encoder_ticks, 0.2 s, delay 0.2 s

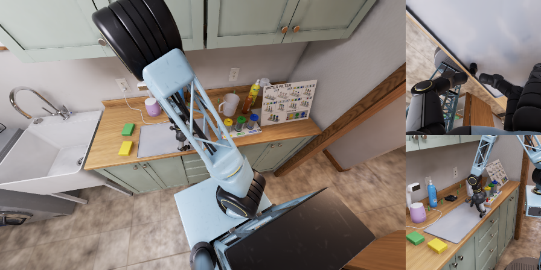R joints -34 33 -26 132 21 28 46, 484 64 944, -13 -10 -99, 59 -81 0, 23, tips 0 -24 158, 30 125 157, 0 22 160, -30 125 157. Torso joints 591. Camera 6 173 1733, 53 -24 -81, -41 -91 0
1659,2421,1749,3551,2282,2369,2567,23,0,-24,158,30,125,157,0,22,160,-30,125,157,591

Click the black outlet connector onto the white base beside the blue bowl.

1677,2443,1770,3551,2298,2344,2554,23,0,-24,158,30,125,157,0,22,160,-30,125,157,591
